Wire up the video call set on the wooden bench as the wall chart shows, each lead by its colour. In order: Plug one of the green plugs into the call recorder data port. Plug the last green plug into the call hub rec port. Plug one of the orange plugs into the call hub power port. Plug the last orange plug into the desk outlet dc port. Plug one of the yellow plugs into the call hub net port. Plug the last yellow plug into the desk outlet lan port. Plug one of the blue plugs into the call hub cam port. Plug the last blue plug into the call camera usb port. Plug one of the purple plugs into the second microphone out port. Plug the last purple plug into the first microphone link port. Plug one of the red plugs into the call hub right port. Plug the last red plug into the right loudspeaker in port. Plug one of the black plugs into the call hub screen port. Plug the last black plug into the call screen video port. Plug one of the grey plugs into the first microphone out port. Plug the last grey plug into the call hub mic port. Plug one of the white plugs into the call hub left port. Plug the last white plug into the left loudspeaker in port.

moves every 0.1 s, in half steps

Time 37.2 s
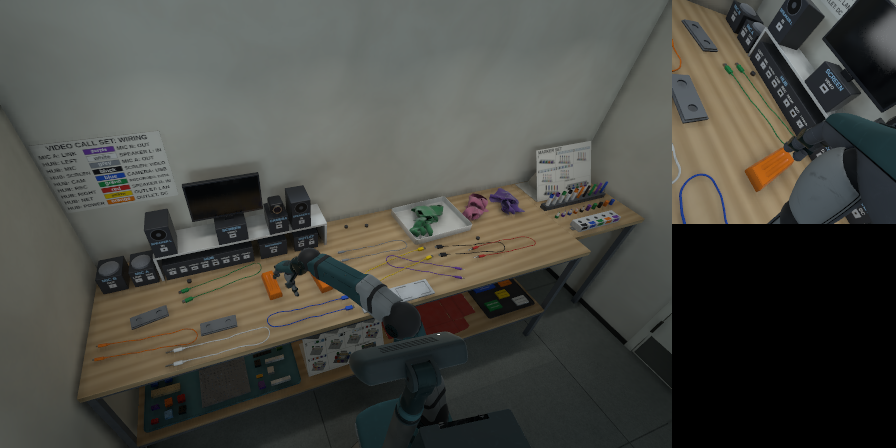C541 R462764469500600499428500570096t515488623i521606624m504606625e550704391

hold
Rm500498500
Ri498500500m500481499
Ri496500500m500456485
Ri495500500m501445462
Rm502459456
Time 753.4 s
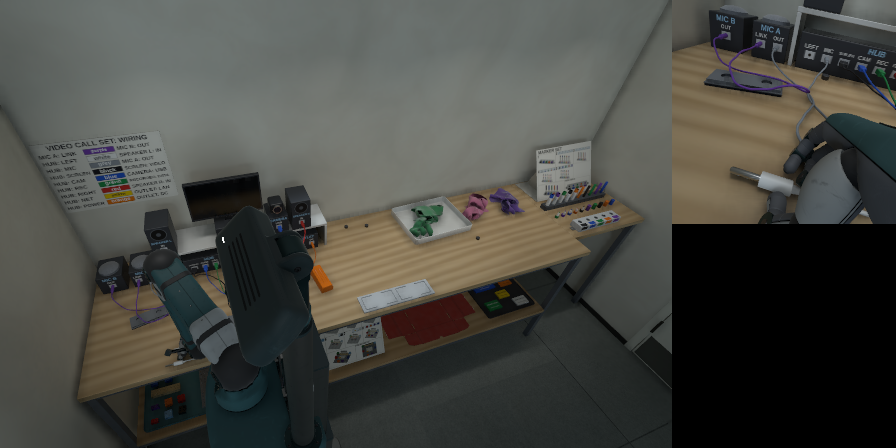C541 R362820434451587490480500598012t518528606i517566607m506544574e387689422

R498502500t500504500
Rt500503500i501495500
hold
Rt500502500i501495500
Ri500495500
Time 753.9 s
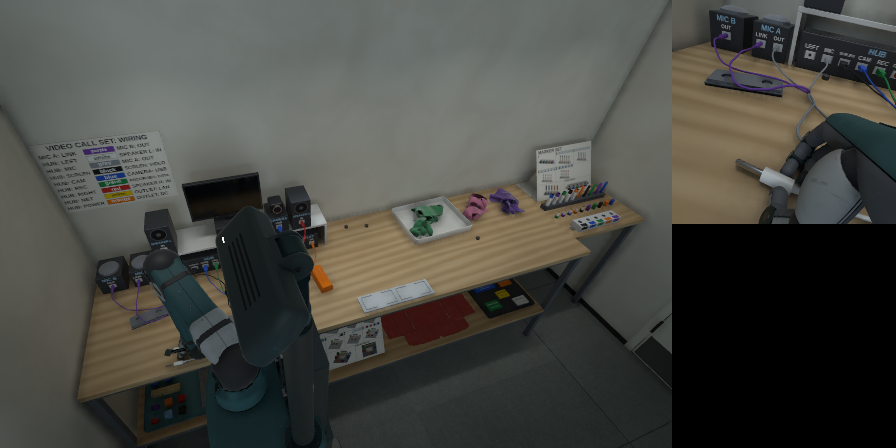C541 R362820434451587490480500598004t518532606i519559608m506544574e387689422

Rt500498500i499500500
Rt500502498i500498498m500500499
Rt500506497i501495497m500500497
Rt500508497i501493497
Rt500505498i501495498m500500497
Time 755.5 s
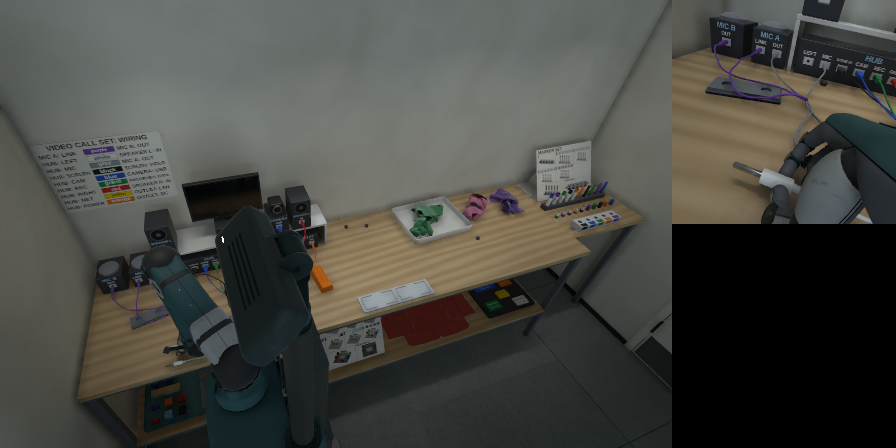C541 R362815434451587490480500598002t518534606i519557608m506545563e388685421

R500458500t501502499i500497499
R498474500i500497498
Rt500502499
R500500498m500500501
hold
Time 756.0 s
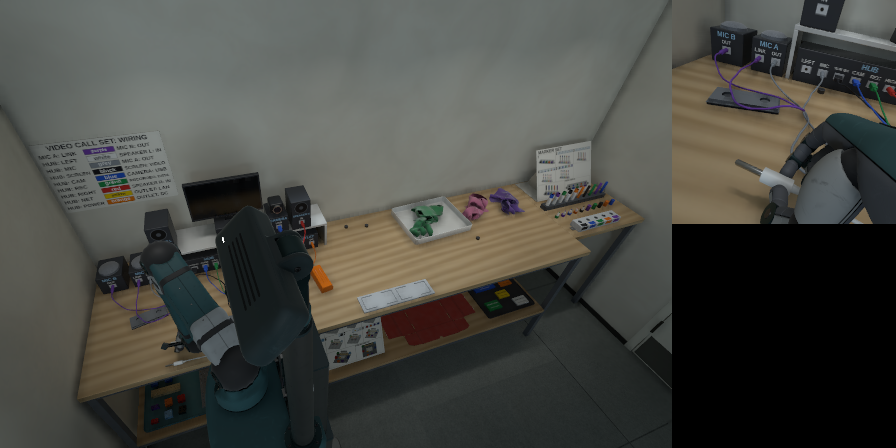C541 R362811434451587490480500598003t518534606i518558608m506545563e389679419

hold
hold
R491468495498500502500t500503498i501496498
R482434491496500503500m500500499
R476406487494500503500
R471392484492500503500
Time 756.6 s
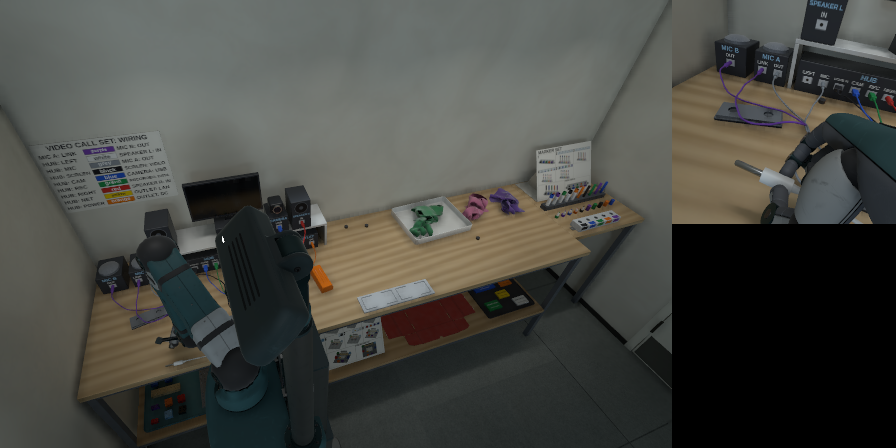C541 R359799433450586488480502598003t518534606i519558608m506545563e392667413

R467384485492500503500
R465384485492500503500t500504498i501495498
R463386485490502503500t500505497i501494497
R460388488488504504500t500506497i501493496
R456388490486504504500t501507497i501492496
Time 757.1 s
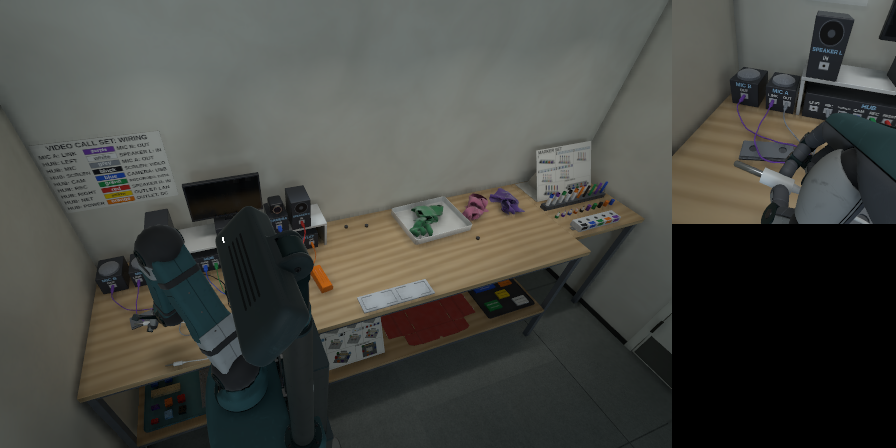C541 R351771429447583482481509598002t518534606i519558608m506545563e409641392

R454390493487506506500t501508496i502491495
R455396495487508506500
R455406499484510504500t501510495i502490495
R452414503483512505500
R449424510481516507500
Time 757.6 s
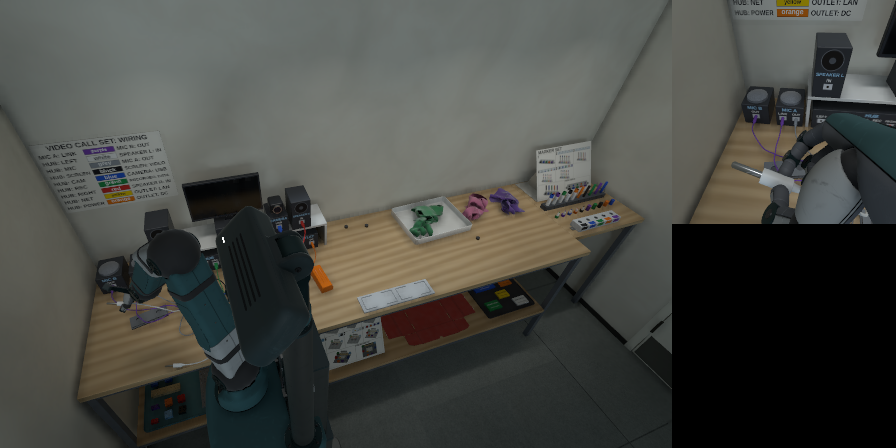C541 R338742428441577475489523597002t517534606i521557608m506545563e423632379

R448448528477526508500
R448480546471534508500
R459528563471540508500
R474564571473542510500
R487586573477540510500
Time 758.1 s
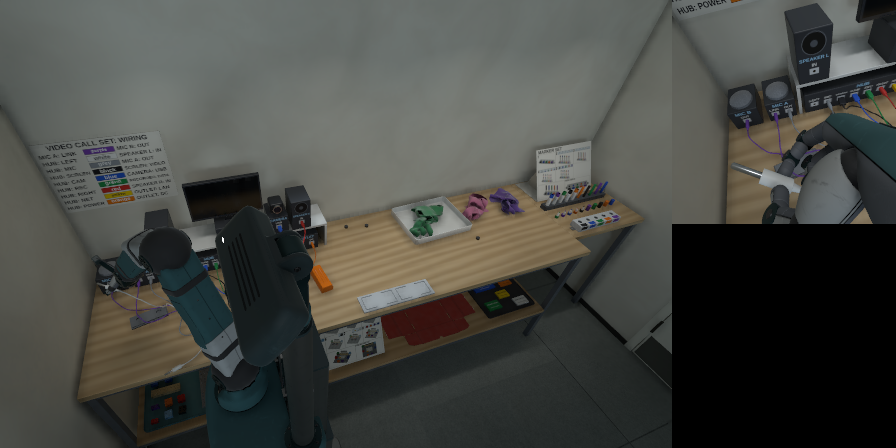C541 R327739439430567477512543589002t517534606i521557608m506545563e414636386

R495594574479540507500
R503598574481538507500
R510596577481538507500
R518594578483540509500
R522594580483540509500
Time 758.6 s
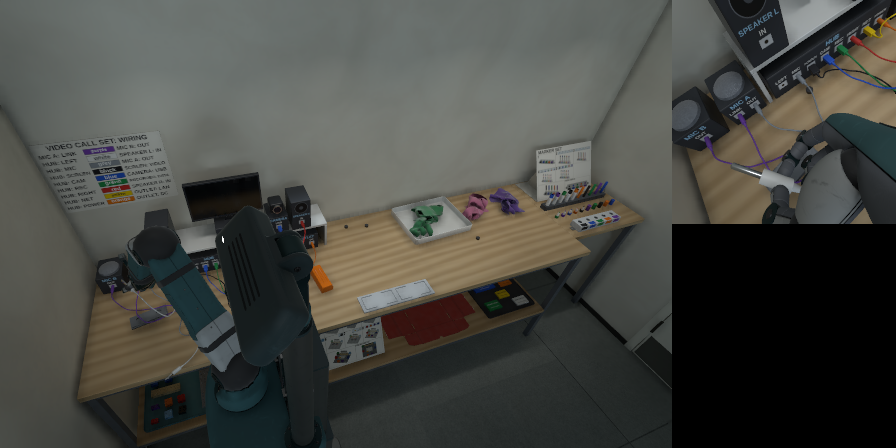C541 R325765460419558494540562567002t517534606i521557608m506545563e400651403

R528592577485538506500t503510495
R532590576487536506500
R534588578487536506500
R534588580487534506500
R528590579489532506500
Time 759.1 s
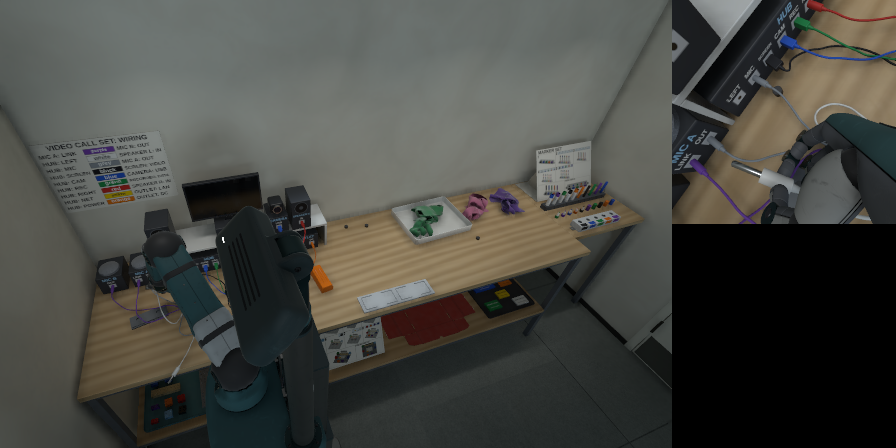C541 R331786479417555512554572544002t518534606i521557608m506545563e395670418

R524588579491528505500
R517584582495524505500
R508576580497518505500
R500558569498512502500
R496538555t501510495i500490495
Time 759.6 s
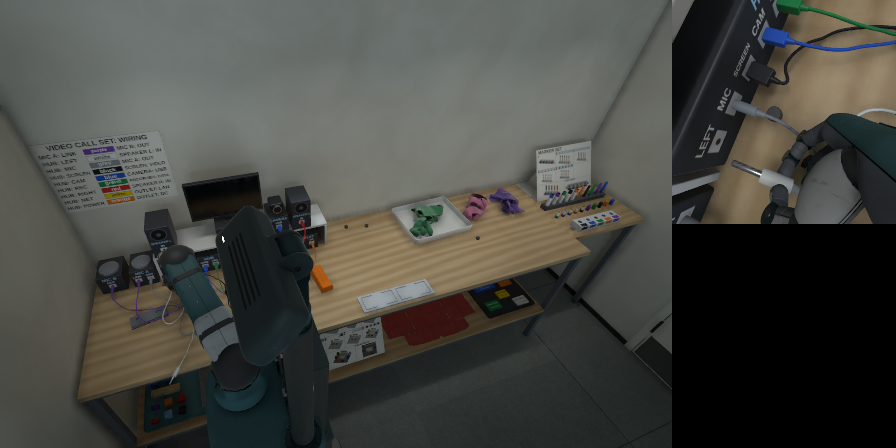C541 R334808499419553526559576527002t518534606i521557608m506545563e394694430

R497516533500502500500
hold
hold
hold
hold
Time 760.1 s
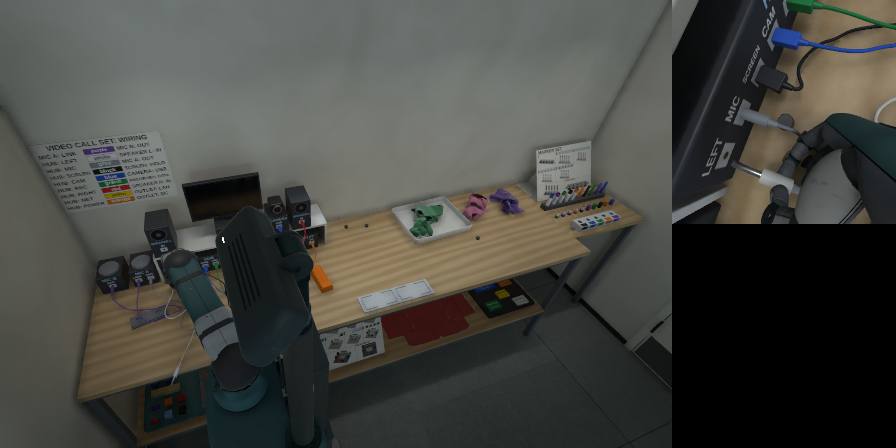C541 R333811505420553528560576526002t518534606i520557608m506545563e394699431

hold
R500500500
hold
hold
hold
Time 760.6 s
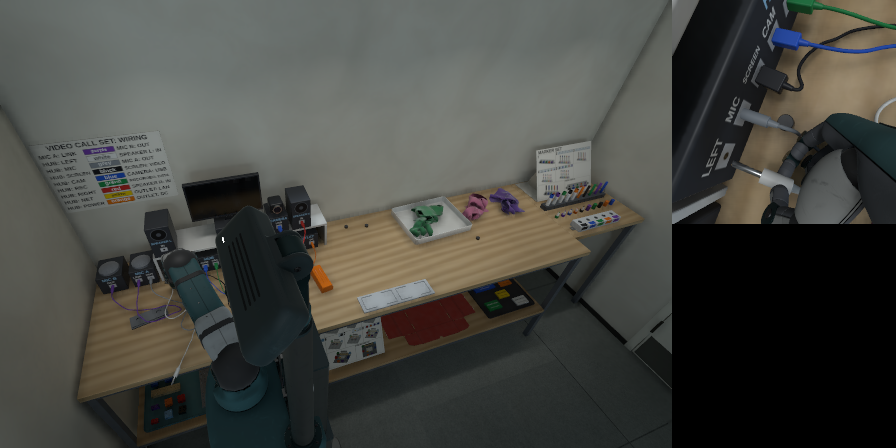C541 R333811505420553528559576526002t518534606i520557608m506545563e394699431

R500500500
hold
hold
hold
hold
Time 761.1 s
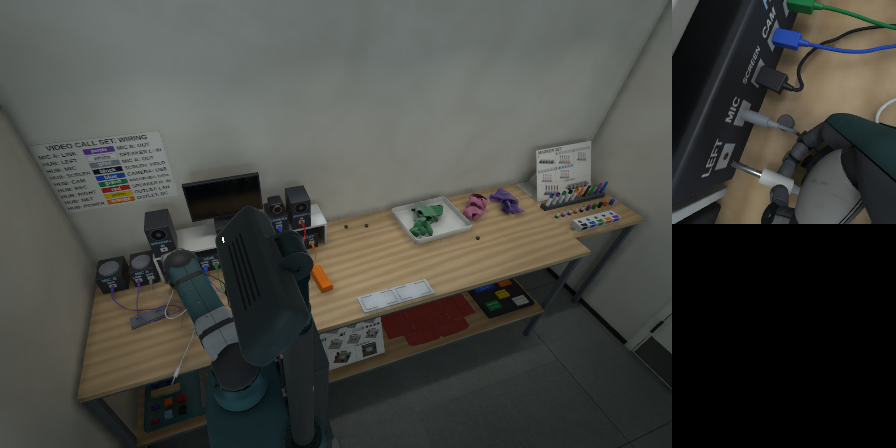C541 R333811505420553528559576526002t518534606i520557608m506545563e394699431

Rt500506497i499493497
Rt500505498i499495498
hold
Ri501494497
hold
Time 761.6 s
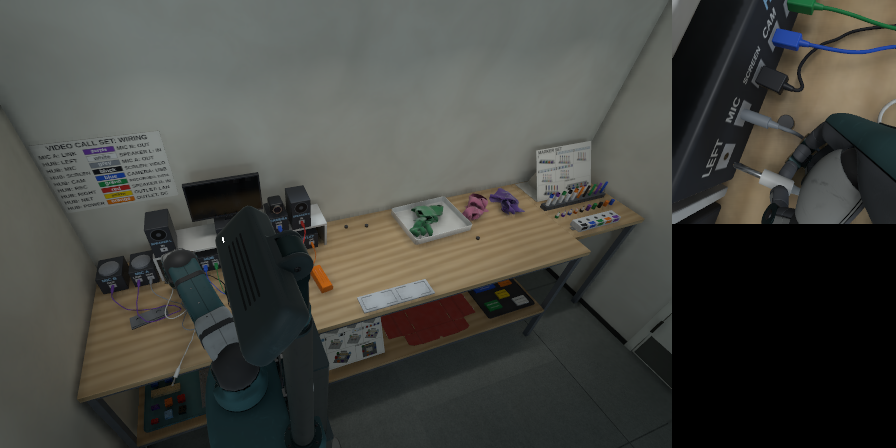C541 R333811505420553528560576526002t517534607i518557608m506545563e394699431

R498500502495500497500
R499500508491500493500
R500498510489500492500
R500498510489500492500t501506497
R497498509t501508496i502492496
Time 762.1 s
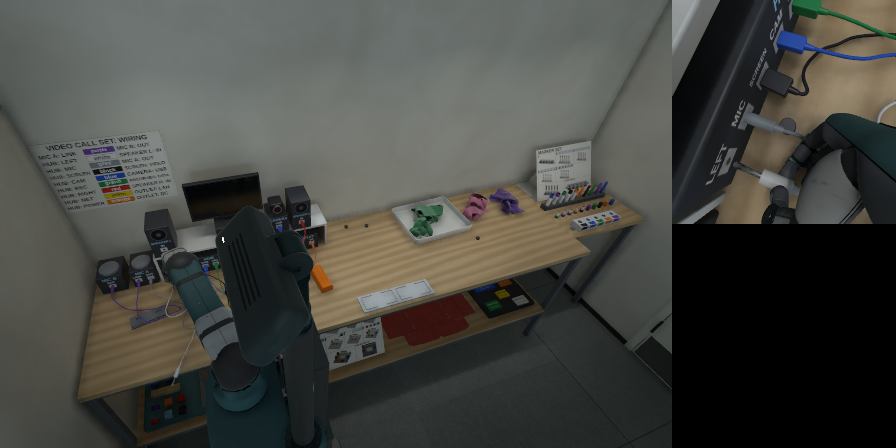C541 R333811507423560524564574520002t517534607i518557608m506545563e394702432

R497498507498500498500t501509496i502491495
R499498506t501510495
R499500506t501511495i501490494
R499500506i502489494
R497500507
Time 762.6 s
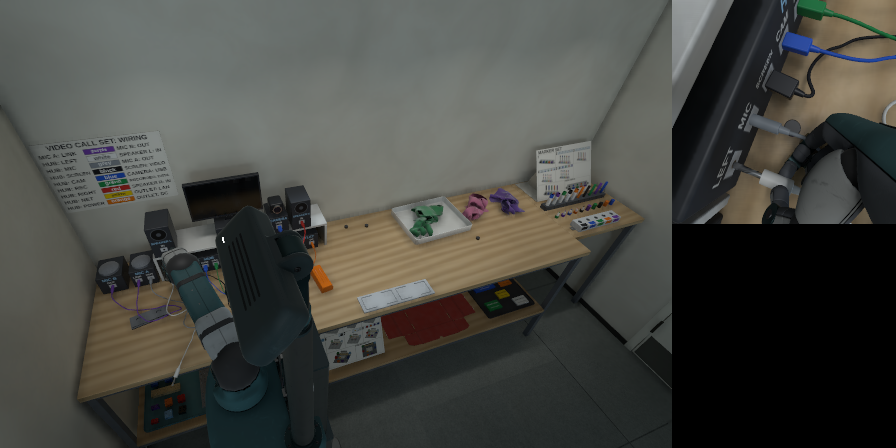C541 R333812508424561523565574519002t517534607i520557608m506545563e394704432

R497498507
R497496509
hold
R500498500500500500500
hold
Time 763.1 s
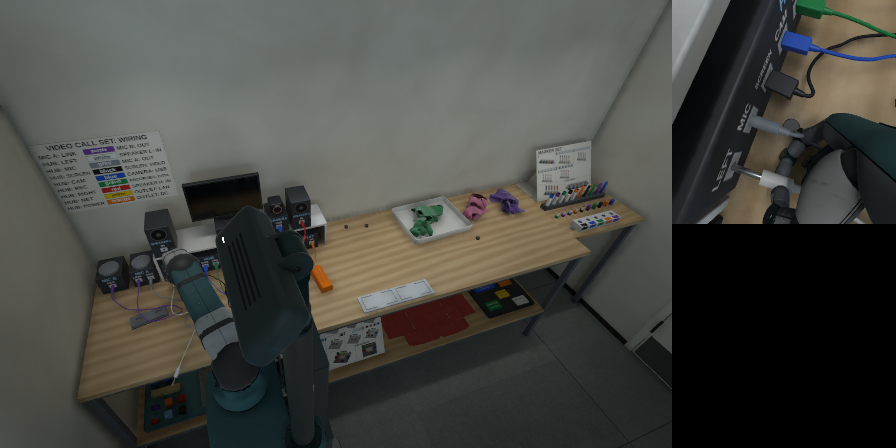C541 R333812509424561524565574518002t517534607i523557609m506545563e394704432

hold
hold
hold
hold
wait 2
R502494500502496500500
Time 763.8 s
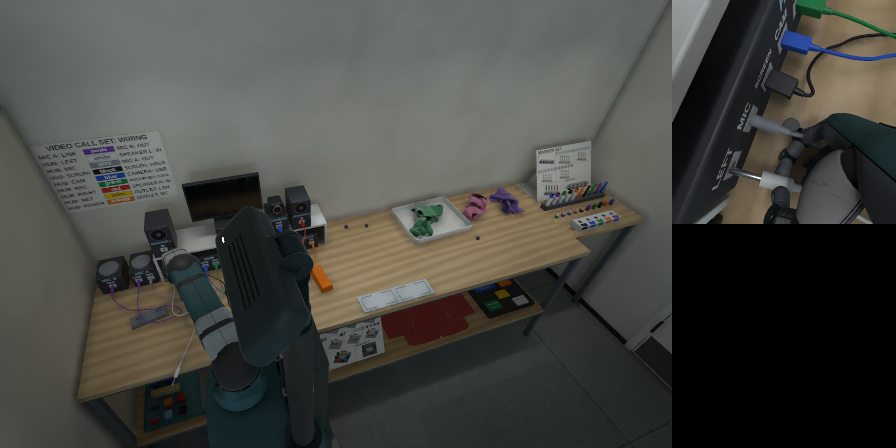C541 R333812508424561524565574518001t516534607i523556609m506545563e394704432

R504492497
R504492497
R504494497500498498500
R504498497
hold
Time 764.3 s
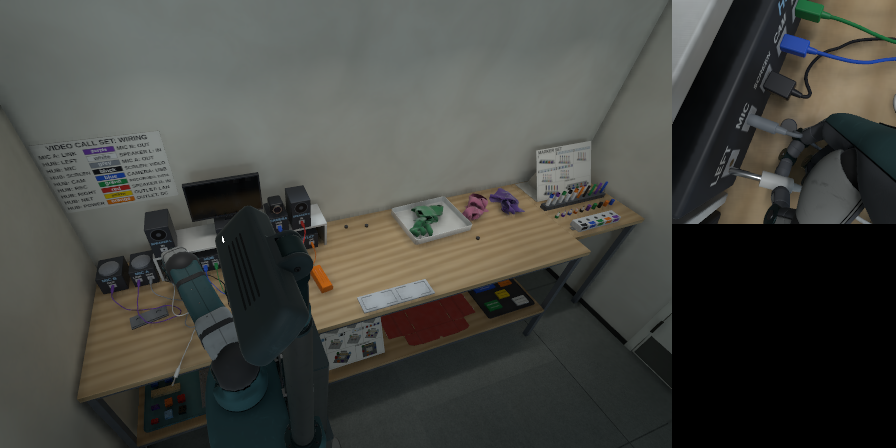C541 R333811507424561523565574520001t516534607i523556609m506545563e394702432

hold
hold
R502498500496504499500
R502498500491508497500
R500500500489508496500
R500500502489508496500
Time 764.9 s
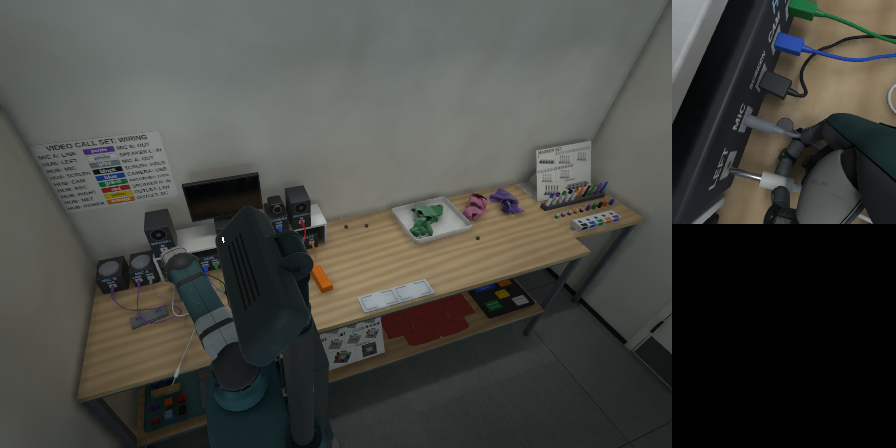C541 R333811507425562523566574514001t516534607i523556609m506545563e394703432

R500500500489510496500
R502500500490510498500
hold
Rt502508496i497492496
R500500500t502506497i497495497
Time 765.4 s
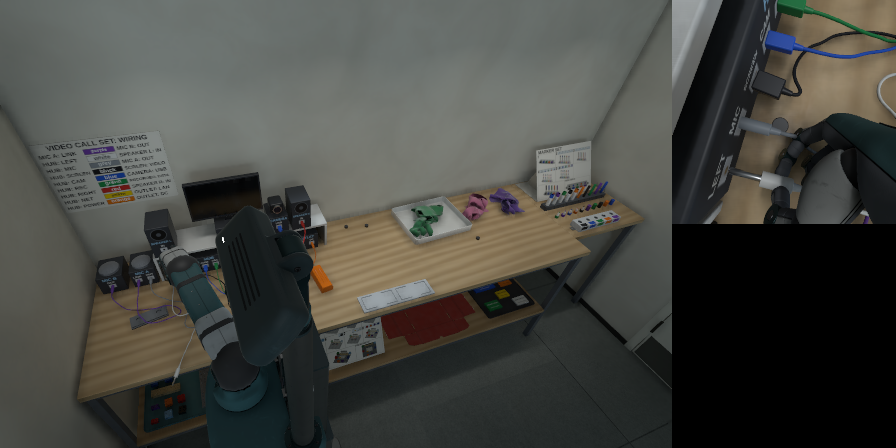C541 R334811507429566523569573504002t516534607i522556609m506545563e394706432

Ri498494497
R500500500500500500500t502506497
hold
R500500500
R500500500505498503500t501505498i501494497
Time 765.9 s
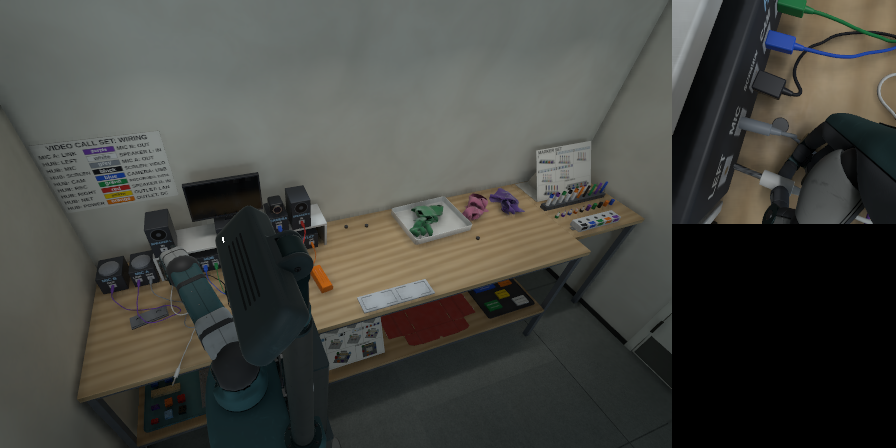C541 R334811508429566523569573504002t517534607i519557609m506545563e394706432

R500502500509496505500
R500502500511494506500
R500502500513496506500m500500501
R498500500513496508500
R500500500511496506500
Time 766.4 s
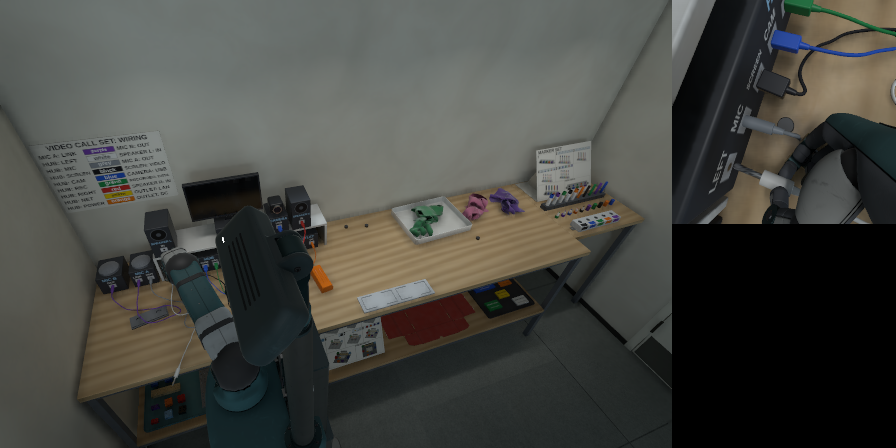C541 R333811508424559527564575514003t517533607i519557609m506545563e394703432

Ri501495497
Rt500505497
hold
hold
hold
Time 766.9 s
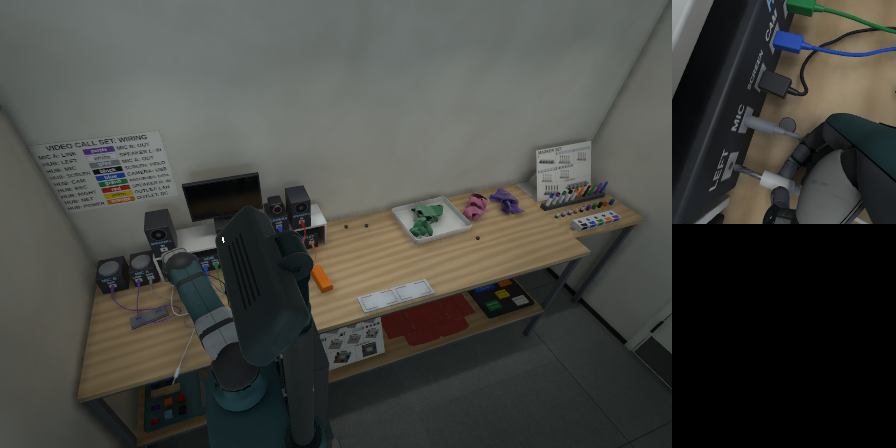C541 R333811508423558527563576517002t516533607i519557609m506545564e394702432

hold
R498500502
R499498504
R499498504
R499500504
R499500504
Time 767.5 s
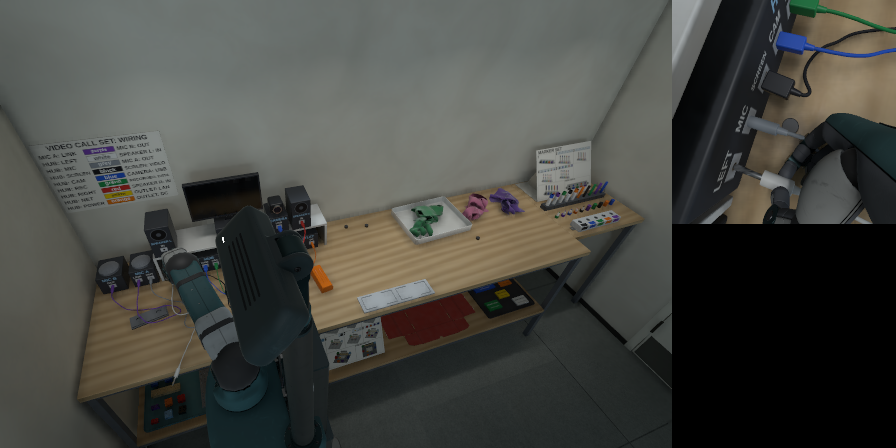C541 R333811509423558527563576517002t516533607i519557609m506545564e394703432

R499500504
R499500506
R499500506500502502500
hold
R498500500500500500500
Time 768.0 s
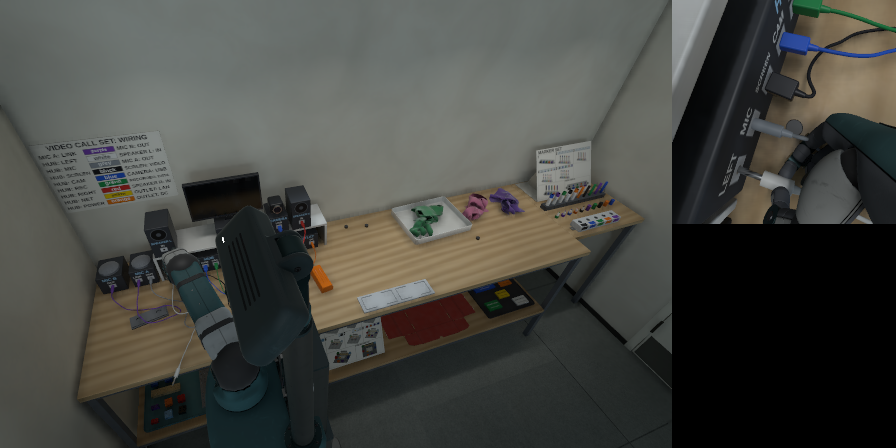C541 R332811510423557528563576516002t516533607i519557609m506545564e394704432

hold
hold
hold
R500498500502502502500t502506498i501494497
R500498502503506506500
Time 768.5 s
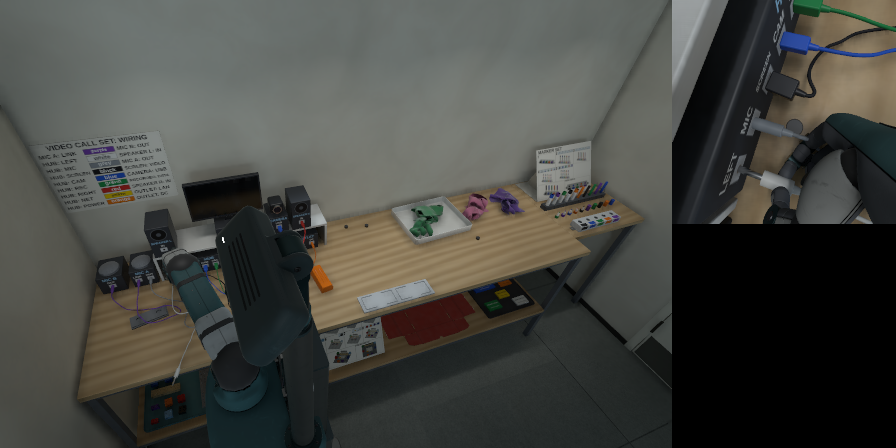C541 R332811510423557529562576516002t516533607i519557609m506545564e394704432

R498500502506510511500
R498500502506514513500t502506497m500500499
R499500504506516515500
R499502504507516517500
R497502505506514515500
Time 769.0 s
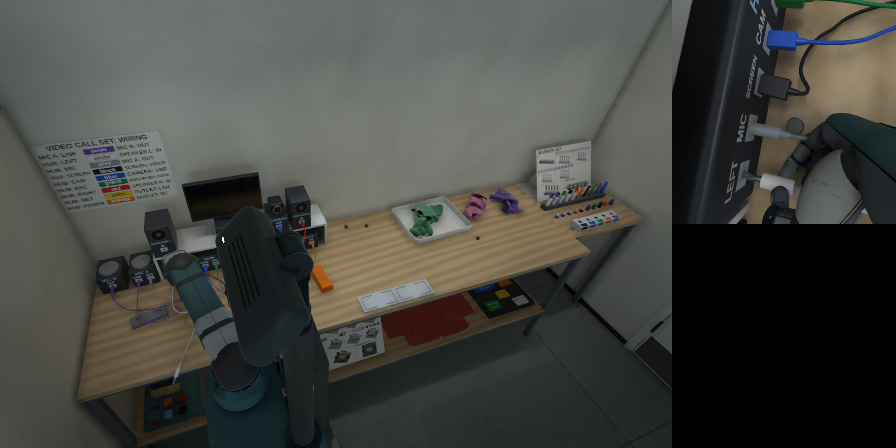C541 R332811511421545541555583513002t517534607i519557609m506545563e394703432

R497500507506510513500
R495500509503508510500t501507497i501493496
R495502509t501508497i501492496
Rt502509496i502491495
R495500507t502510496i502490495
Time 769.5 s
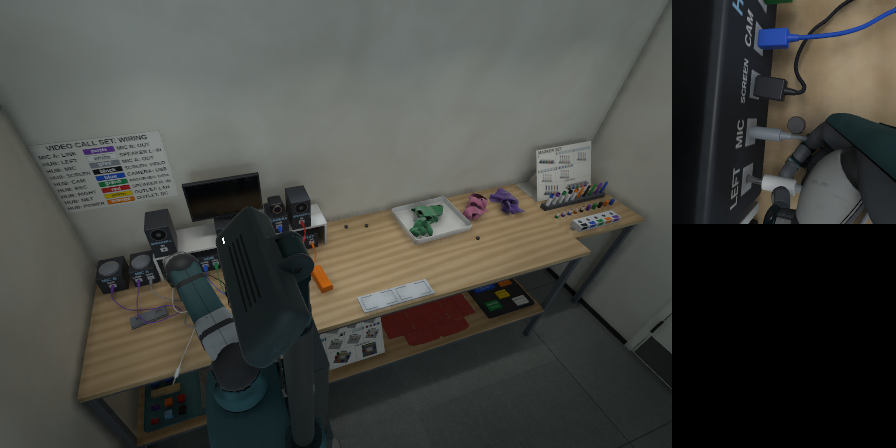C541 R332811512421539547550586512002t516534606i518557608m506545563e394704432

Rt502511495i502489494
hold
hold
R498500500t503511495
R500500498t502506497i501495496m500499503
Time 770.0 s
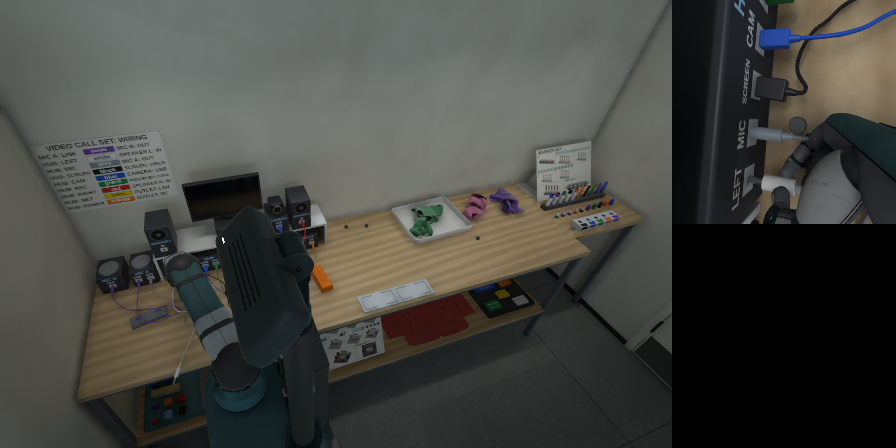C541 R332811513421539547550586512002t516534607i518557609m506545563e394704432

R500500498500500500500t502499499i500504498m500499506
Rt501495501i499509499m500498509
Rt501494500i499509500m500500505
R500502498i499508501m500500503
R502504486502498500500m500500502
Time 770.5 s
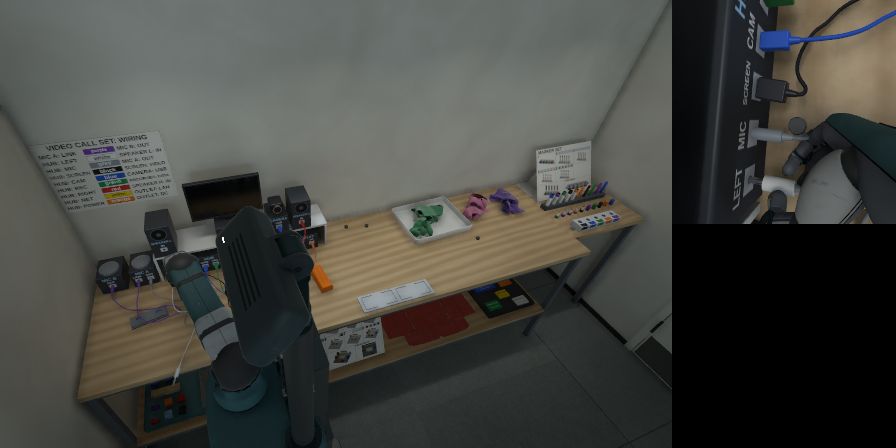C541 R332810513421539547550586512011t517528606i518565608m506543571e394703432

R504506475504494499500i499504500m500500503
R505506467504492497500
R503506467502494498500t500501500
R501506478
R500506486500498500500
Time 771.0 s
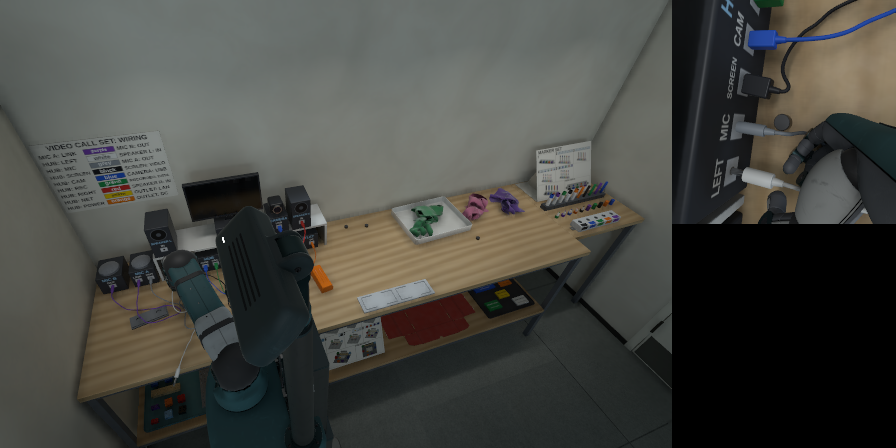C541 R333810507419539544550585517012t518528606i518566607m506543574e394699431

hold
hold
Rt500504500i500497500
Ri500496500
Rt500504500i500496500
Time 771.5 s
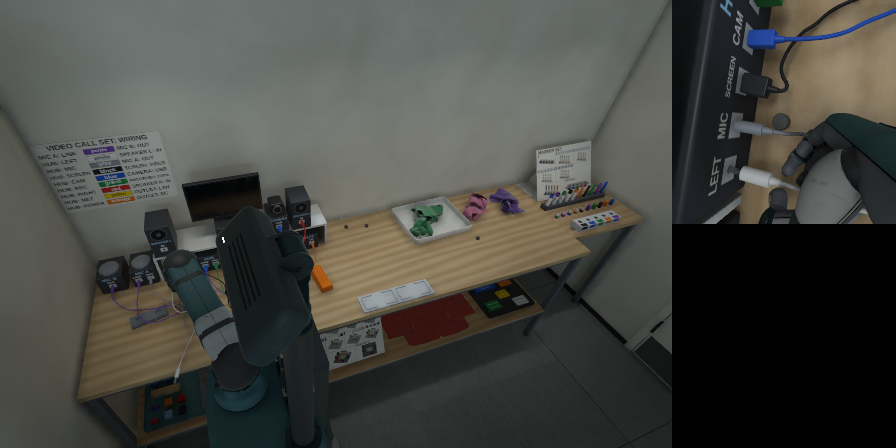C541 R333811507419539544550585518006t518532606i518562607m506543574e394699431

Ri500496500
Ri500496501
Rt500502500i500496501
Rt500502500i501495500
Rt500503500i501495500
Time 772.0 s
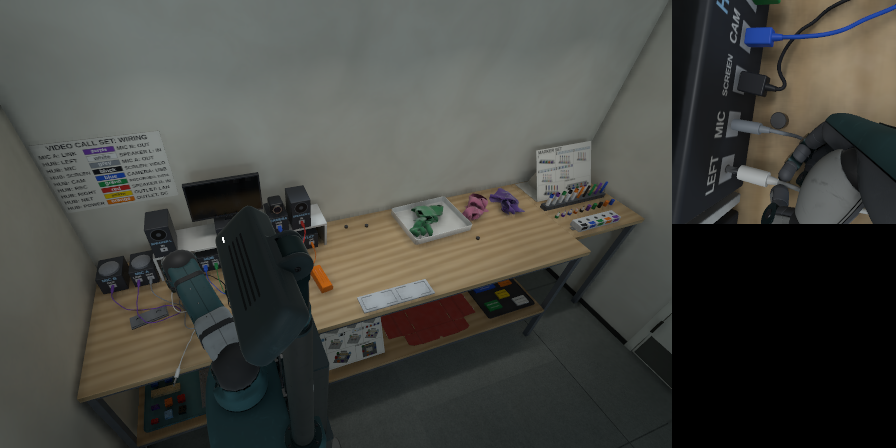C541 R333811506419539544550585518000t518535606i519555608m506543574e394699431

Rt500503500i501495500
Rt500503500i500495500
Rt500503500i500495499
Rt500504500i500498499
Rt500505499i500500499
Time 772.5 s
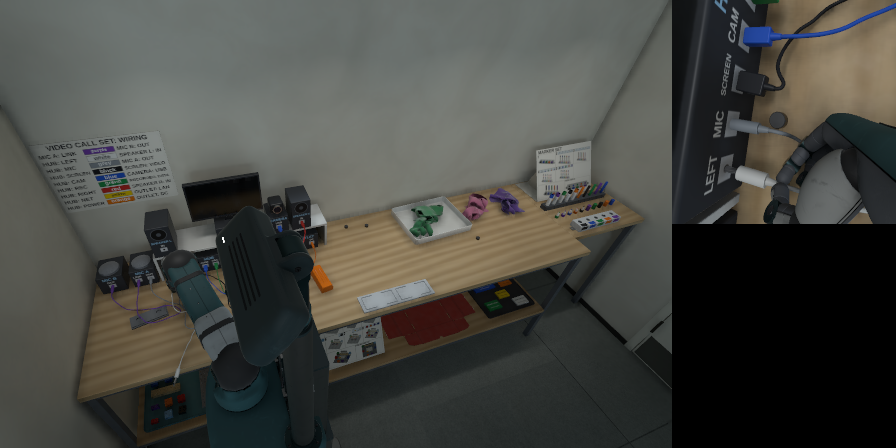C541 R333811506419539544550585517000t517537607i519552609m506543574e394699431

Rt500502498i500497498
Rt501504497i501494496m500500498
Ri501494497m500500497
Rm500500497
Rt500504498m500500497
Rm500500497
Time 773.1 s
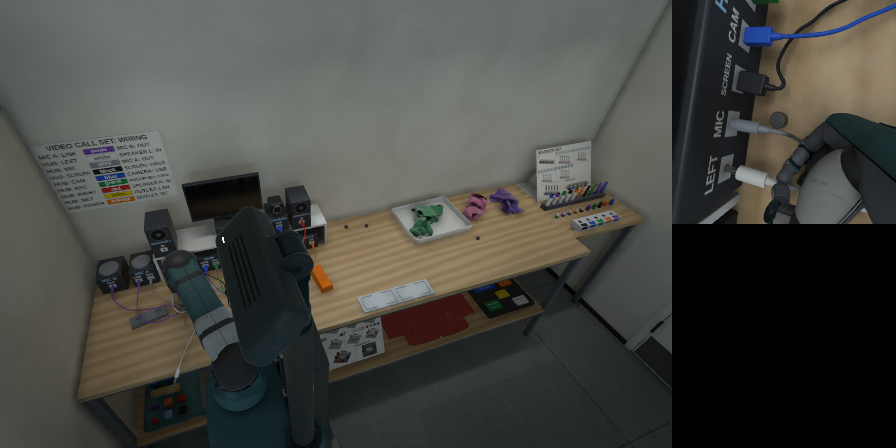C541 R333811506419539544550585517000t518537607i519552608m507543571e394699431

Rm500500497
Ri501495497m500500497
Rm500500497
R497498505m500500497
R495498509t500505498m500501498
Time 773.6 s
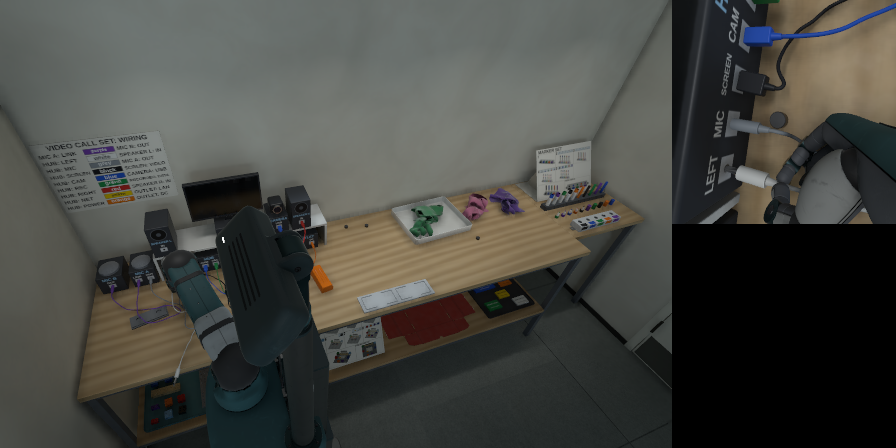C541 R333811506419539544550585517000t517537607i519552608m507544566e393699431

R496496511t501506497i501494496m500501498
R494496513t501507497i502493496
R494498515500502502500t501507496i502492495m500501498
R493496517t501508496
R491494520
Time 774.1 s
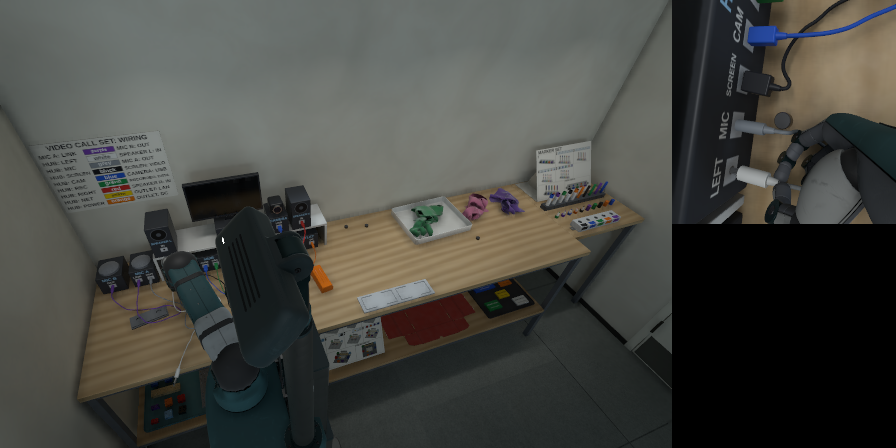C541 R332811508419539544550585516000t517538606i522552609m507545563e394701431

R491494520
R491494522
R491494522
R491494520
R491494520
